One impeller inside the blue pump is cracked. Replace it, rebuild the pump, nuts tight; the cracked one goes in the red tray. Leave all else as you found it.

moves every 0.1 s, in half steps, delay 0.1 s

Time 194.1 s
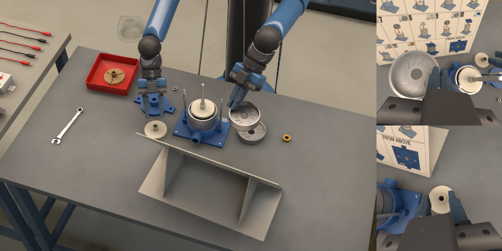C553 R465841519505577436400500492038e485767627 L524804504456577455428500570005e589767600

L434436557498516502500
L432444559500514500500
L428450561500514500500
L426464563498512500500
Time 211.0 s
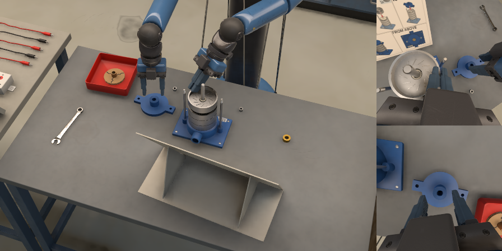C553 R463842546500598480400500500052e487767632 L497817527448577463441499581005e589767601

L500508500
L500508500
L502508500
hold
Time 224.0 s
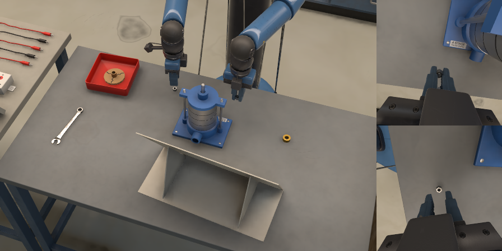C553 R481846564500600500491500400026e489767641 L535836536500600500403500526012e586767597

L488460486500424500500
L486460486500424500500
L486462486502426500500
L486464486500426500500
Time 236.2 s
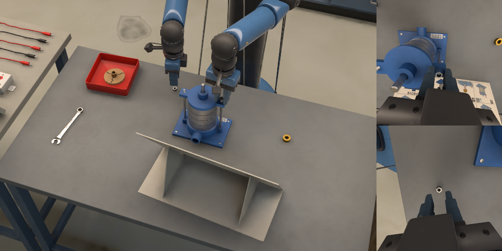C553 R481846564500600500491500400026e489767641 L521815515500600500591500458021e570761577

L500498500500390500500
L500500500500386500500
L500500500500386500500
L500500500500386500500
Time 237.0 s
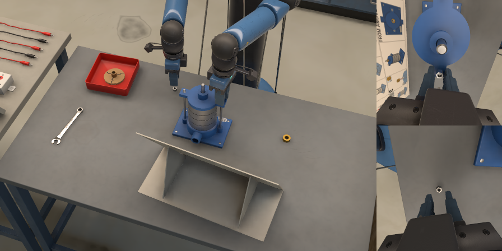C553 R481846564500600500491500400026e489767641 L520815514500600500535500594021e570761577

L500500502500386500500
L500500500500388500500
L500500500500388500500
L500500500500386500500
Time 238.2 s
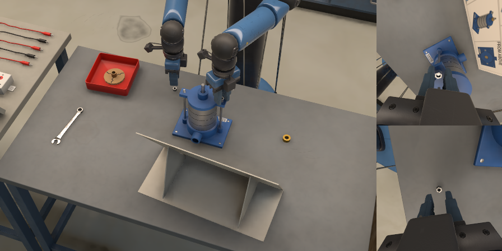C553 R481846564500600500491500400026e489767641 L520815514500600500430500428021e570761577

L500500500500388500500
L500500500500394500479
L502500502500434500500
hold
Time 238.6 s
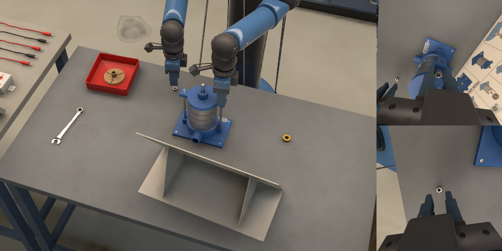C553 R481846564500600500491500400026e489767641 L520815514500600500496500400021e570761577

L500500500
hold
L500500498498500500500
hold
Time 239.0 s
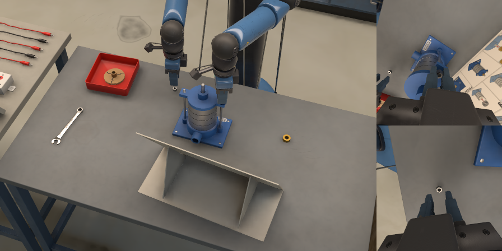C553 R481846564500600500491500400026e489767641 L521815515500600500506500400012e570761577

hold
L500500498500548500500
L500500498500596500500
L500500498500612500500
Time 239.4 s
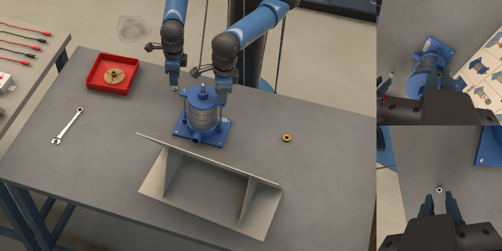C553 R481846564500600500491500400026e489767641 L521815515500600500491500400012e570761577

L500500498500614500500
L500500498500616500500
L500500500500616500500
L500500500500614500500
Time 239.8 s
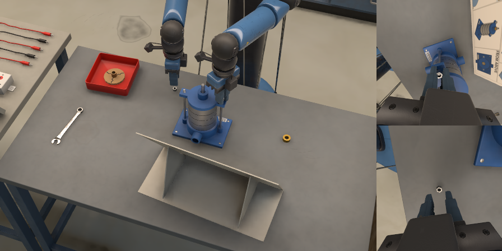C553 R481846564500600500491500400026e489767641 L521815515500600500413500451012e570761577

L500500500500614500500
L500500500500614500500
L500500498500614500500
L500500498500614500500
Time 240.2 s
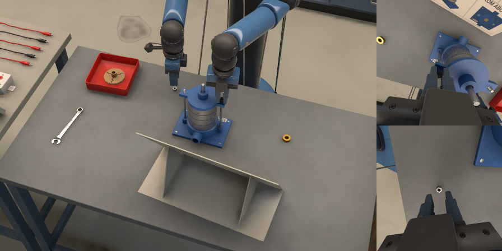C553 R481846564500600500491500400026e489767641 L521815515500600500403500525012e570761577

L500500498500612500500
L500500498500612500500
L500500498500614500500
L500500498500614502500
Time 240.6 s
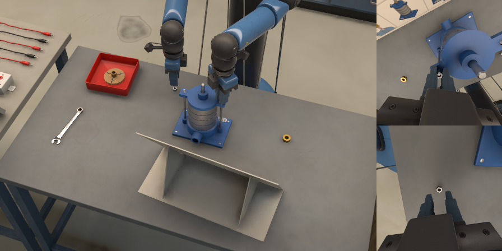C553 R481846564500600500491500400026e489767641 L521815515500600500467500594012e570761577

L500500498500614502500
L500500498500614500500
L500500498500612500500
L500500498500614500500
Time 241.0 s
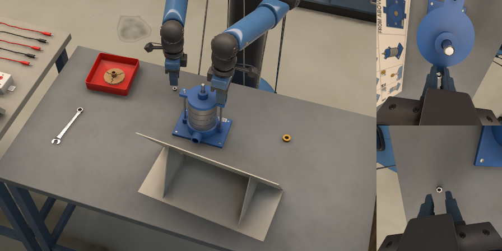C553 R481846564500600500491500400026e489767641 L521815515500600501551499586012e570761577

L500500498500614500500
L500500498500612502500
L500500498500612502500
L500500498500614502500
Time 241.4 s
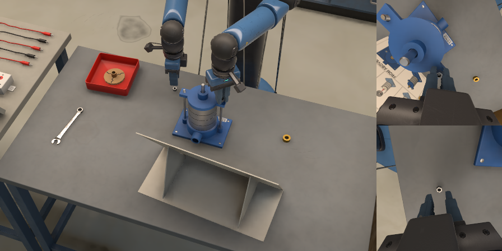C553 R481846564500600500491500400026e489767641 L521815515500600501599500516012e570761577

L500500498500606502510
L500500498500564500509
L500500498498522500500
hold
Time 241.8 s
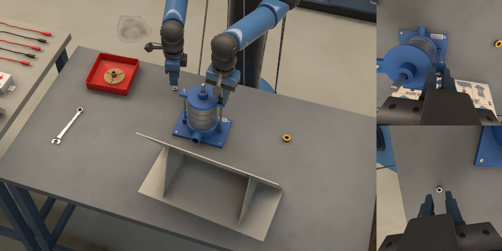C553 R481846564500600500491500400026e489767641 L521815515501600500590499456022e570761577

L500500502500492502500
L500498502500452502500
L500498500500408500500
L500500500502388500500
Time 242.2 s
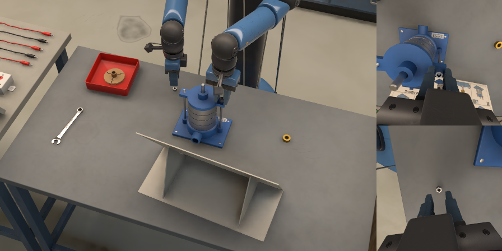C553 R481846564500600500491500400026e489767641 L520815514500600500595500470021e570761577

L500500500500386500500
L500500500500386500500
L500500502500388500500
L500500502500388500500
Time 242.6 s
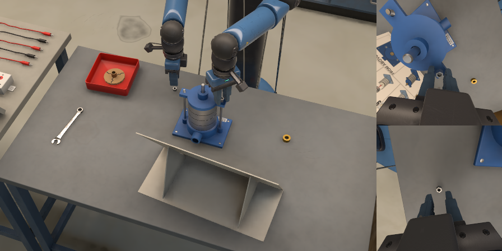C553 R481846564500600500491500400026e489767641 L520815514500600500578500562021e570761577

L500500500500386500500
L500500500500386500500
L500498500500386500500
L500498500500386500500
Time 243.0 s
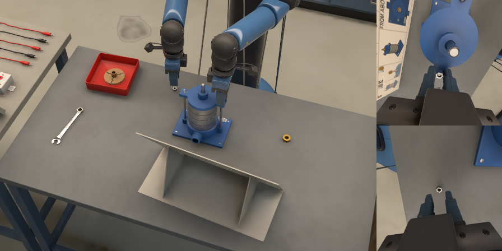C553 R481846564500600500491500400026e489767641 L520815515500600500503500600021e570761577

L500500500500386500500
L500500500500388500500
L500500500500388500500
L502498500500386500500
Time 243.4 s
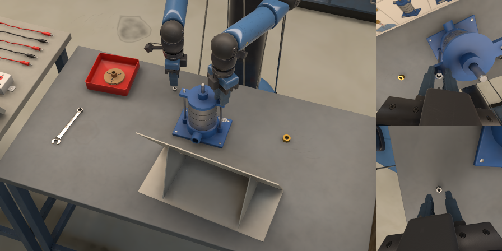C553 R481846564500600500491500400026e489767641 L520815514500600500426500567021e570761577

L500498500500386500500
L500500500500386502500
L500500500500388502500
L500500502500388500500
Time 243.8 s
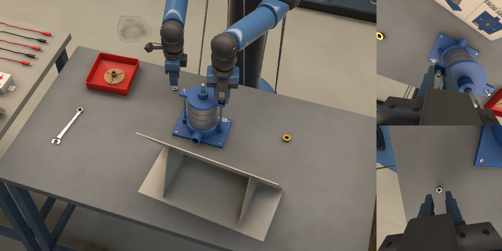C553 R481846564500600500491500400026e489767641 L520815514500600500400500496021e570761577

L500500502500386500500
L500500500500386500500
L500498500500386500500
L500498500500386500500
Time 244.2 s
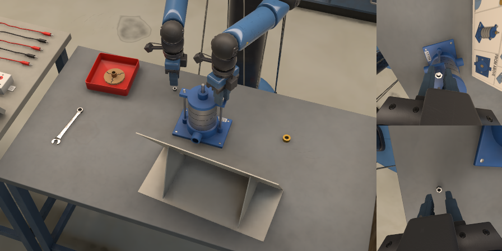C553 R481846564500600500491500400026e489767641 L520815515500600500447500415021e570761577

L500500500500394500479
L500500500500436500500
L500500500500478500500
hold
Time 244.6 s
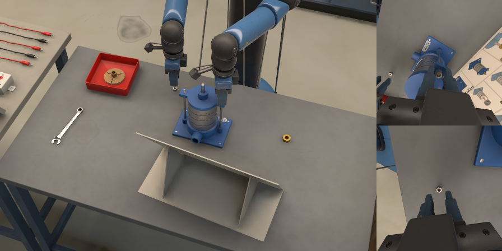C553 R481846564500600500491500400026e489767641 L520815515500600500505500400021e570761577

hold
hold
hold
hold
L500500498500548500500
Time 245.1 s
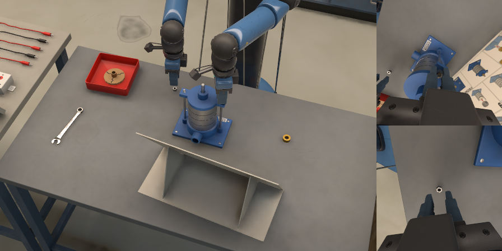C553 R481846564500600500491500400026e489767641 L520815515500600500507500400012e570761577

L500500498500598500500
L500500498500614500500
L500500498500614500500
L500500498500614502500
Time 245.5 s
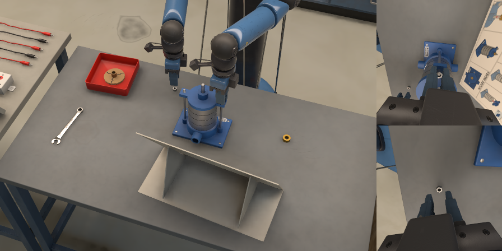C553 R481846564500600500491500400026e489767641 L520815515500600500442500419012e570761577

L500500498500616502500
L500500498500616500500
L500500498500614500500
L500500498500614500500
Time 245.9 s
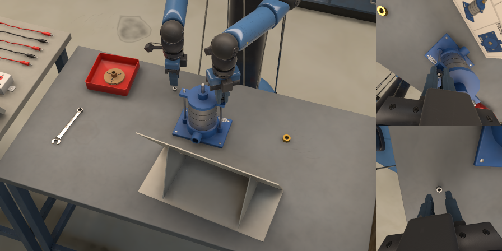C553 R481846564500600500491500400026e489767641 L521815515500600500402500482012e570761577

L500500498500614500500
L500500498500616500500
L500500498500616500500
L500500498500614500500
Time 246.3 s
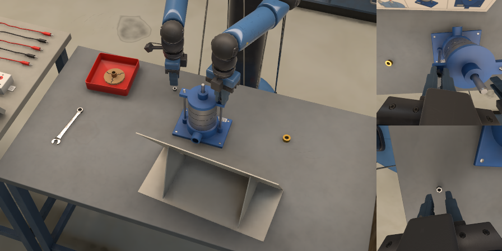C553 R481846564500600500491500400026e489767641 L521815515500600500430500572012e570761577

L500500498500614500500
L498500498500614502500
L498500498500614502500
L500500498500614500500
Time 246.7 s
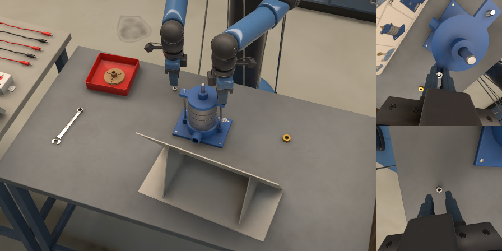C553 R481846564500600500491500400026e489767641 L521815515500600500499500600012e570761577

L500500498500614500500
L500500500500614500500
L500500500500612500500
L500500500500614500500
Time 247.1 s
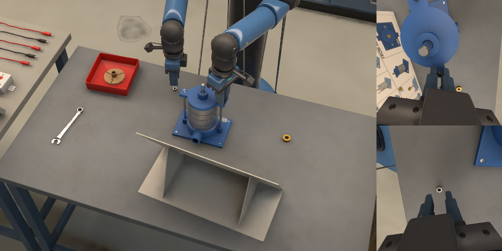C553 R481846564500600500491500400026e489767641 L521815515500600500576500565012e570761577

L500500500500614500500
L500500500500612500500
L500500500500606500510
L500498500500566500509
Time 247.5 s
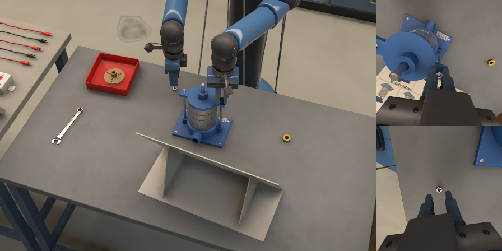C553 R481846564500600500491500400026e489767641 L521815515500600500599500483012e570761577

hold
hold
hold
L500500500
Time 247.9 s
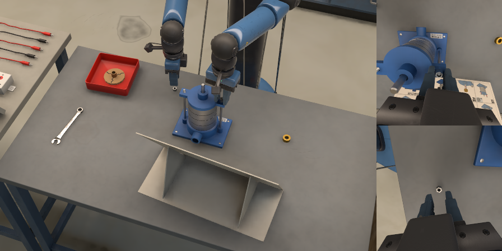C553 R481846564500600500491500400026e489767641 L521815515500600500590500456021e570761577

L500500500500492500500
L500500500500454500500
L500500500500414500500
L500500500500394500500
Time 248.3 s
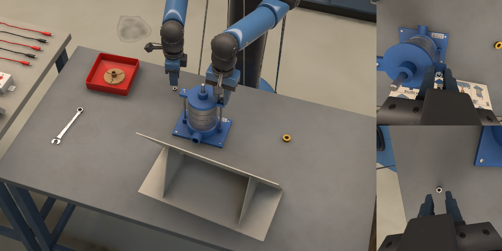C553 R481846564500600500491500400026e489767641 L520815515500600500598500479021e570761577

L500500500500392500500
L500500500500392500500
L500498500500392500500
L500498500500390500500
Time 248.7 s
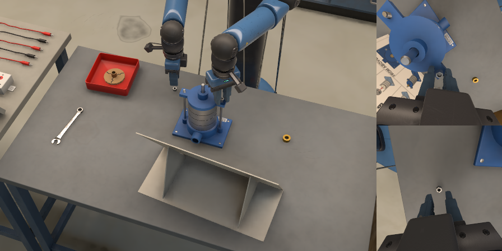C553 R481846564500600500491500400026e489767641 L520815514500600500581500558021e570761577

L500500500500390500500
L500500502500390500500
L500500502500392500500
L500500500500392500500
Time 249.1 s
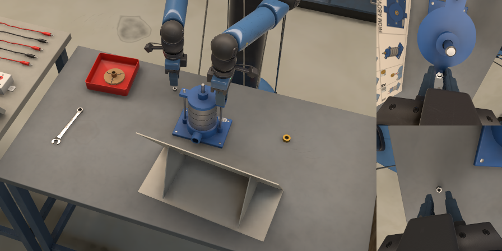C553 R481846564500600500491500400026e489767641 L520815515500600500511500599021e570761577

L500500500500392500500
L500498500500390500500
L500498500500392500500
L500500500500392500500
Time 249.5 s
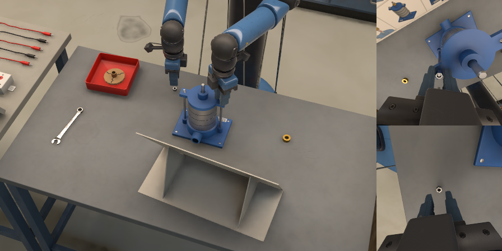C553 R481846564500600500491500400026e489767641 L520815515500600500441500581021e570761577

L500500500500390500500
L500500500500392500500
L500498500500392500500
L500498500500390500500
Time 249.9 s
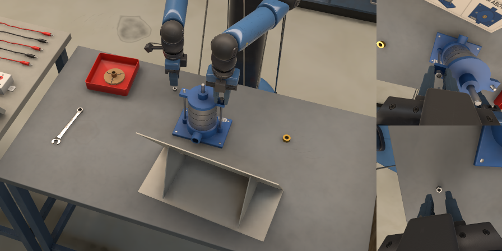C553 R481846564500600500491500400026e489767641 L520815514500600500401500511021e570761577

L500500500500398500479
L500500502500438500500
L500500502500480500500
L500500500
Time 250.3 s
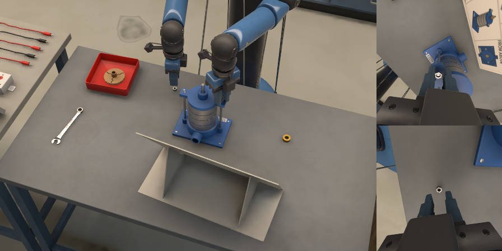C553 R481846564500600500491500400026e489767641 L521815515500600500417500445012e570761577

L500500500500508500500
L500500500500546500500
L500500500500584500500
L500500500500602500500
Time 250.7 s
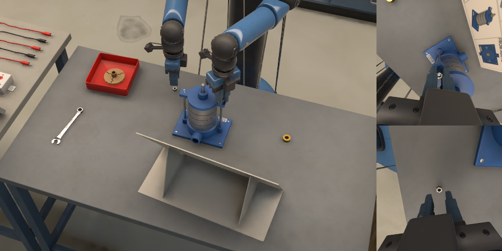C553 R481846564500600500491500400026e489767641 L521815515500600500406500466012e570761577

L500500500500606502500
L500500500500604502500
L500500500500604500500
L500500500500606500500
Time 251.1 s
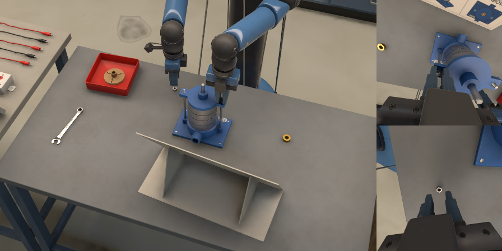C553 R481846564500600500491500400026e489767641 L521815515500600500406500535012e570761577

L500500500500604500500
L500500500500604500500
L500500500500606500500
L500500500500606500500
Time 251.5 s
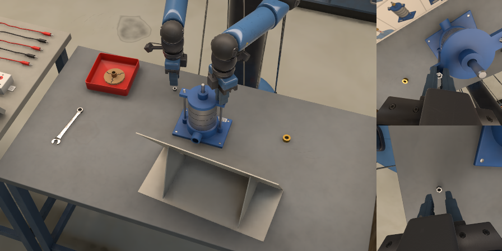C553 R481846564500600500491500400026e489767641 L520815515500600500470500595012e570761577

L500500500500604500500
L500500498500604500500
L500500498500604500500
L500500498500604500500
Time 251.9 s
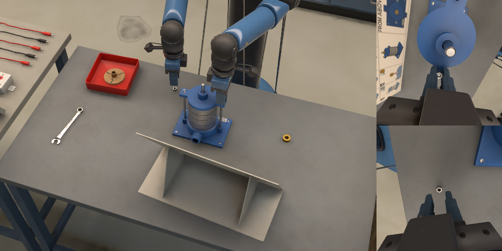C553 R481846564500600500491500400026e489767641 L520815515500600500548500588012e570761577

L500500498500606500500
L500500498500606500500
L500500498500606500500
L500500498500604500500
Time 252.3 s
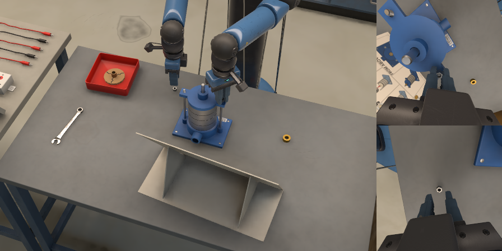C553 R481846564500600500491500400026e489767641 L521815515500600500597500526012e570761577

L500500498500596500500
L500500498500560500500
hold
L500500498500504500500
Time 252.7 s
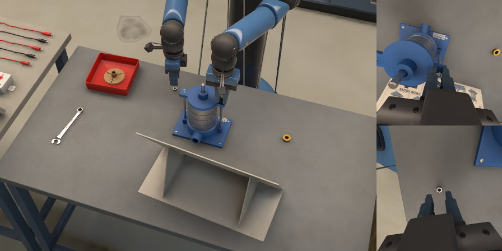C553 R481846564500600500491500400026e489767641 L521815515500600500595500470012e570761577

hold
hold
L500500498500498500510
hold
hold
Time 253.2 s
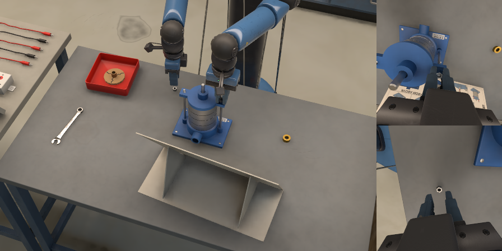C553 R481846564500600500491500400026e489767641 L521815515500600500595500469012e570761577

hold
R500502500 L500496500
R500512500 L500482500
R500526502 L502466500500496500500
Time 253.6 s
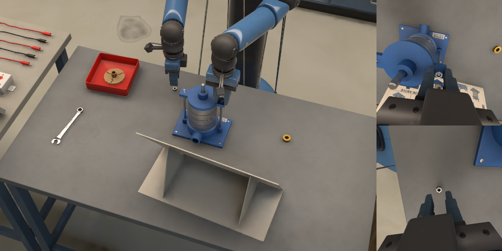C553 R481846564500600500491500400026e489767641 L521815515500600500595500469022e570761577

R500540502 L514462496500472500500
R498548500 L528468492500448500500
R500538500 L536484490500434500500
R500524502 L536498488500426500500
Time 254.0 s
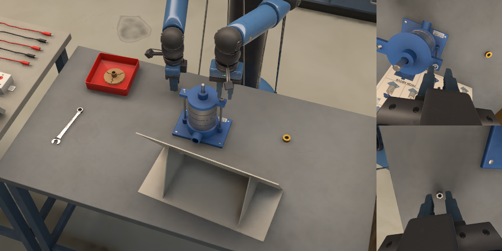C553 R481856564500600500491500400026e488767638 L525807513500600500600500496022e572762577

R500510500 L534506488500424500500
R500502500498502500474 L534506490500426500500
L532508492500426500500
R500500500500500500500 L530508492500424500500
